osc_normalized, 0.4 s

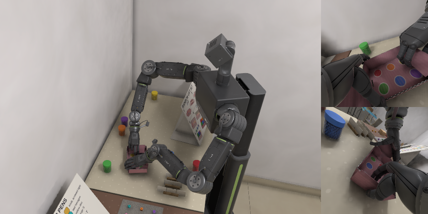R 448 -125 21, 1 7 -100, 18 98 7, 29, tips 13 18 104, 20 60 105, 5 60 105, -8 34 55, -18 33 49. L 457 -3 40, -5 -34 -94, -100 8 2, 81, tips 13 31 89, 18 -110 90, 4 -111 91, -11 -111 88, -26 -105 70. Base. Camera 697 1204 1335, -22 -78 -59, -97 23 6

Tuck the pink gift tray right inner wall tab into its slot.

[-0.003, -0.021, 0.004, -0.077, 0.013, 0.000, 1.00, 0.019, 0.168, -0.062, -0.010, -0.072, -0.021, -0.003, -0.086, -0.032, 0.000, 0.001, -0.014, 0.002, 0.000, -0.011, 0.000, 0.000, 0.000, 0.000, 0.000, 0.000, -1.00, 0.000, 0.000, 0.000, 0.000, 0.000, 0.000, 0.000, 0.000, 0.000, 0.000, 0.000, 0.000, 0.000, 0.000, 0.000, 0.000, 0.000, 0.000]
